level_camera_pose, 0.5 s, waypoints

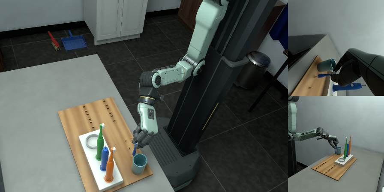R 104 876 526, -40 85 -35, 39 -19 -90, 0, tips 19 42 148, 22 68 150, 8 52 83, -13 49 74. Camera 1836, 11 74 66, 99 -15 0
R526719381460585465539481410000t500500500i500500500m500500500r500500500

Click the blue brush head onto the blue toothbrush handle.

R518693376458585467538483409000t501506498i501494498m500501495r500502495
